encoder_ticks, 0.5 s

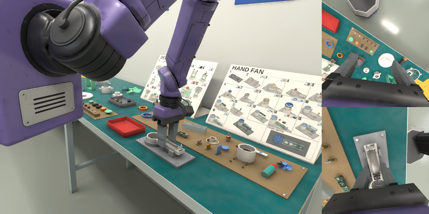R joints 150 31 1 134 104 34 152, 356 -284 36, 0 0 -100, -92 38 0, 36. L joints 151 40 39 89 -13 -109 63, 510 280 329, 0 0 -100, 0 100 0, 94. Torso joints 698. Base. Camera -196 -498 342, 87 38 -31, 42 -90 6
3758,2402,2055,3574,3235,2438,3772,36,3763,2504,2494,3060,1898,812,2765,94,698,0,0,2048

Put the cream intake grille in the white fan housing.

3739,2338,2104,3451,3275,2637,3606,35,3761,2503,2495,3057,1898,812,2764,94,698,0,0,2048
